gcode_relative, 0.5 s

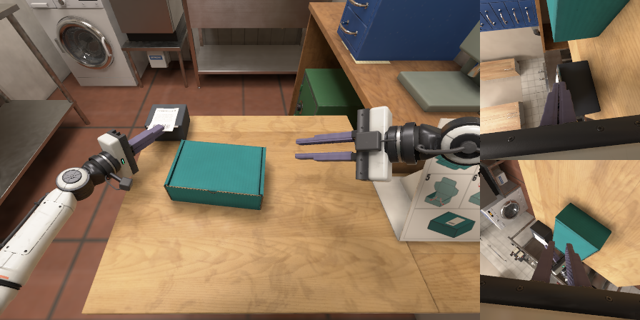R 471 -142 174, 42 72 -55, -84 8 -53, 22. L 631 249 81, 86 -49 -16, -15 6 -99, 0. Base. Head 0 52. Camera 145 0 547, 62 0 -78, 0 -100 0

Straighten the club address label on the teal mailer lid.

T2 G91 G1 X-0.8 Y0.9 Z-2.4 A0.0 B0.0 C0.0 S0.0
